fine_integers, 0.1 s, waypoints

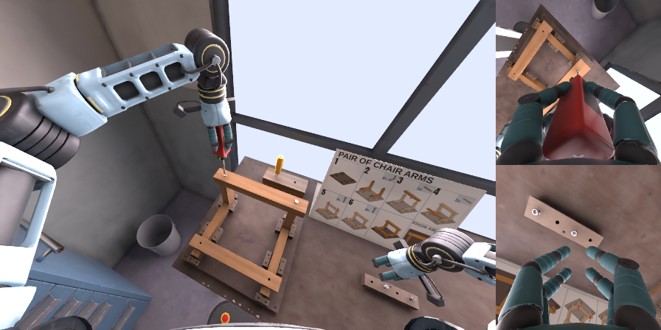R 245 -427 82, 0 1 -100, -8 100 1, 21, tips 19 -19 131, 19 19 131, -19 18 131, -19 -19 131. L 506 78 375, 1 1 -100, 95 31 2, 17, tips 19 16 130, 19 -17 130, -19 -18 130, -19 17 130. Base. Head 0 49. Camera 130 -2 707, 66 0 -75, 0 -100 0
24458,-42701,8163,1224,-31366,-114,2138,1885,-1868,13122,1857,1891,13116,-1857,1847,13099,-1857,-1863,13093,50593,7777,37533,18474,25352,244,1685,1860,1609,13036,1857,-1696,13018,-1857,-1848,13027,-1857,1750,12988,0,0,0,20,8507

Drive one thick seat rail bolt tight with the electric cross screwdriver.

22829,-43556,4326,1162,-31365,-49,2139,1886,-1949,13121,1857,1922,13115,-1857,1783,13089,-1857,-1786,13084,50665,7847,37306,18512,25387,-50,197,1673,-1107,11629,2157,2611,9816,-1457,2556,9828,-1557,-2635,9311,-7,22,4,47,8513
